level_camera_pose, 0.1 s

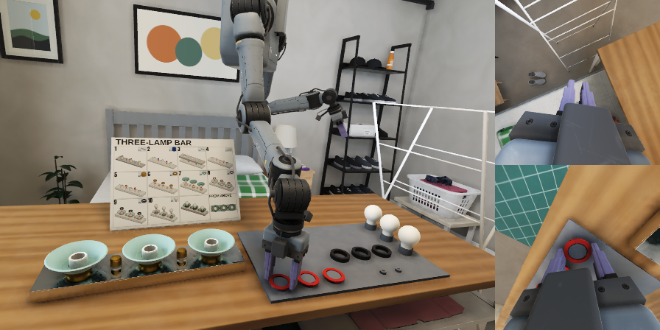R 111 417 569, 0 100 0, -87 0 49, 51. L 507 176 1414, 49 87 1, -28 17 -94, 14. Base. Camera 446, 2 26 97, 100 -8 0
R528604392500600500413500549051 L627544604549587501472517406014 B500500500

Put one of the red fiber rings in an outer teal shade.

R528601392500600500413500549041
